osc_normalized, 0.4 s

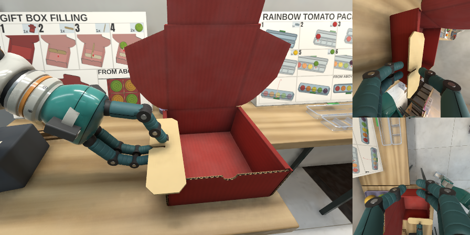R 496 -187 254, 9 5 -99, -90 -42 -10, 20, tips 0 -19 146, 12 18 147, -12 18 147. L 330 126 90, 32 -74 -59, 25 -54 80, 31, tips 0 24 145, 12 -24 146, -12 -24 146. Base. Head 20 37. Camera 189 30 274, 75 27 -61, 34 -94 0

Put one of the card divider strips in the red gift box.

[0.000, 0.000, 0.000, 0.000, 0.000, 0.000, 0.68, 0.000, 0.000, 0.000, 0.000, 0.000, 0.000, 0.000, 0.000, 0.000, 0.005, -0.020, 0.000, 0.000, 0.000, 0.000, 0.60, 0.000, 0.004, 0.006, 0.000, 0.001, 0.001, 0.000, 0.004, 0.004, 0.000, 0.000, 0.000, 0.000, 0.000]
